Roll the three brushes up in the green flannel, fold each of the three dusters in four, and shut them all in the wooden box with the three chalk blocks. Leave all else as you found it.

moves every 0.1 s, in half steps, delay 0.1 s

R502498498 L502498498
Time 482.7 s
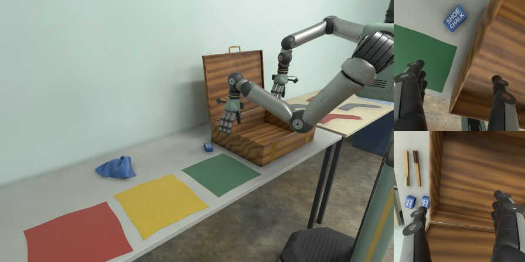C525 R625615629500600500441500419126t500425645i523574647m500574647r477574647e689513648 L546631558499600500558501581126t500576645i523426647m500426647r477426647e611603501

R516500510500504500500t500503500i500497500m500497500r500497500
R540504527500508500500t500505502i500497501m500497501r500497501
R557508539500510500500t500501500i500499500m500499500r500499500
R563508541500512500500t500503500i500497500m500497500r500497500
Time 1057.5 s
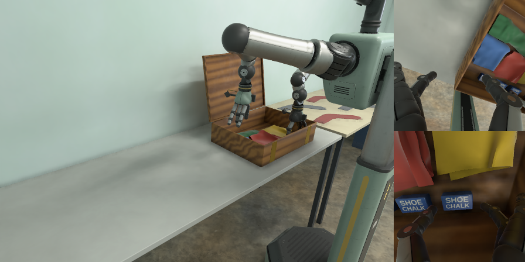C525 R642656595502600497577500564085t500447645i523602629m500549646r477602630e681544643 L556618544500600500550500586090t500555645i523397629m500447647r477398629e534521480

R502440506t500502500
R502438508500502500500
R502436510500504500500
R506436516500506500500
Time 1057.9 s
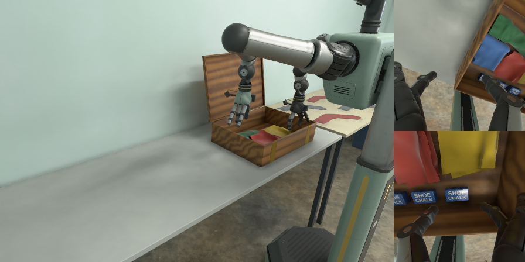C525 R642644596502600498577500563083t500448645i523602629m500549646r477602629e683537644 L556618544500600500550500586090t500555645i523397629m500447647r477398629e534521480

R508440524500506500500t500501500m500499500e534454506
R512446534498510498500m500496500e542456505
R517450540498516498500t500505500i500498502m500491500r500497503
R521456546498520498500t500502500i500501500m500498500r500501500
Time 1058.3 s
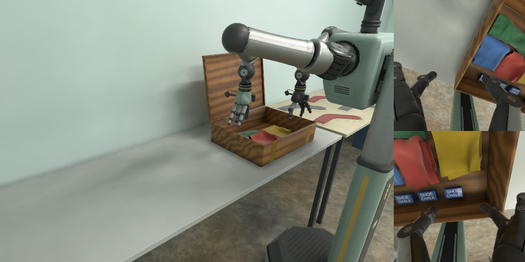C525 R644630603502600497583500556079t500449645i523602629m500546646r477602629e694525646 L556618544500600500550500586090t500555645i523397629m500447647r477398629e534521480

R525462552496520498500t500502500m500497500
R527464556496520498500t500506500i500498502m500492500r500499501
R525466552498520498500t500501500i500499500m500500501r500501499
R516478532t500501500m500499500r500501499
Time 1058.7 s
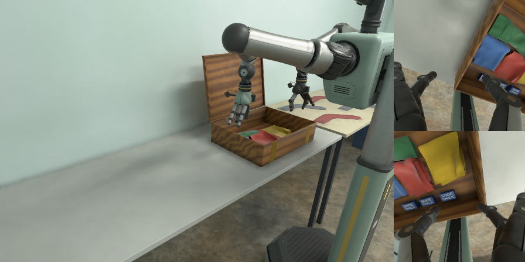C525 R649623613502600494590501544070t500453645i523602630m500541646r477601630e706522647 L556618544500600500550500586090t500555645i523397629m500447647r477398629e534521480

R506492510500504500500t500501500i500502499m500504500
Rt500501500
Rr500502498
hold
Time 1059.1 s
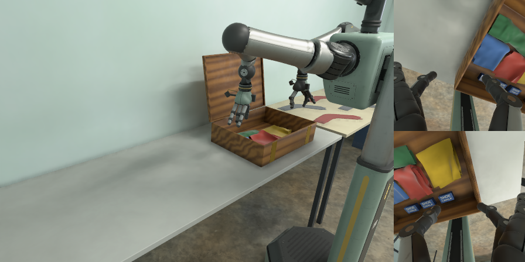C525 R650622616502600493591500541072t500453645i523603629m500543647r477601631e711521647 L556618544500600500550500586090t500555645i523397629m500447647r477398629e534521480

hold
R510492512494512500500t500501500 L498492498500488494500t500498500m500501500
R516486526490526500500m500499500r500502498 L494488498502474488500i500501501m500506500r500501501
R520482532488530500500t500503500i500499501m500496500r500501499 L492486500502468488500t500500499i500500501m500501500r500500499
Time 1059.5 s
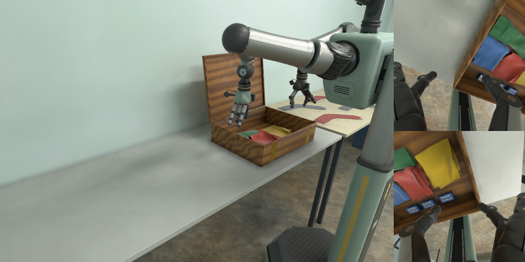C525 R651621618502600491594501535072t500454645i523603629m500544647r477601631e712521647 L555617544503600500545499589089t500554645i523397629m500448647r477398629e534521479

R520482530486530500500t500506500i500495504m500490500r500499501 L490486500502468488500t500497500m500504500
R520484532486532500500t500501500i500501500m500499500r500502498 L490488498502470486500t500498500m500501500r500499499
R520484532488532500500t500501500i500501499 L490488498502470486500t500497501i500501501m500507500r500500501
R518484530488530500500e540500491 L492488498502470486500t500499500i500499499m500501500r500499500
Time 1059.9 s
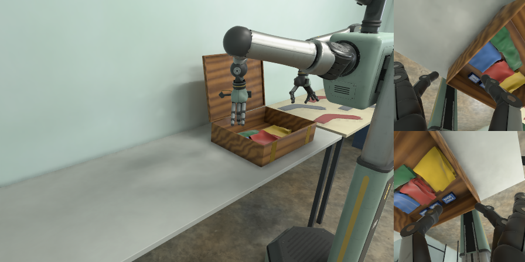C525 R655617625498598481599504512064t500457645i523601631m500539647r477600632e725523646 L553615544512599503522494597083t500552645i523398630m500451647r477397629e535523473

R520482530486530500500m500501500r500503497 L492486498502468486500t500497500m500503500
R520482530486530500500 L490486498500468486500t500496500
R520484530488530500500 L490488498500468486500t500496500m500504500
R520484530488530500500t500501500r500504496 L492488496502470486500t500496500m500503500
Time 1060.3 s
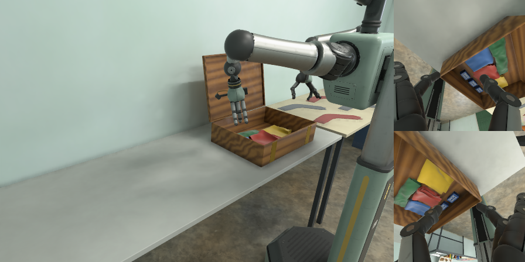C525 R659614631493596472599504489067t500457645i523602629m500541647r477600632e734524644 L551612544522597508498492600077t500550645i523399630m500455647r477397629e535525468

R520484530486532500500m500499500r500503497 L492488496502470486500t500496500m500504500
R518484530486532500500t500503500i500499501m500495500r500502498 L492488498502470486500
R518484530488530498500t500501500i500501500m500499500r500503498 L490488498502470486500t500497500m500504500
R516484528488530498500t500503500m500496500 L488486498502470486500t500497500e506504480
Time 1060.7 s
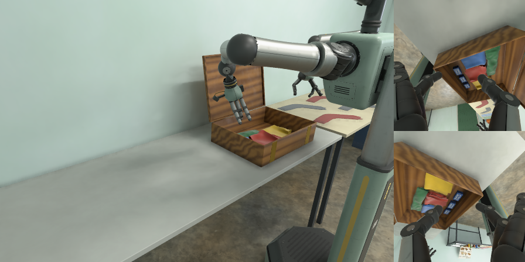C525 R663611638485592465594502465063t500458645i523602629m500539647r477600632e742526641 L549610544529594515474492596070t500546645i523399630m500458647r477397629e536528462

R514484528486530500500t500501500m500501500 L484486500500470486500t500496500e504500484
R510484528484528500500m500501500 L482486504500470484500t500495500
R506484530482528498500t500501500m500501500 L480486504498472482500t500497500i500499499m500505500r500501501
R500484530482526496500m500499500 L476484506498474480500t500499500m500501500r500501500
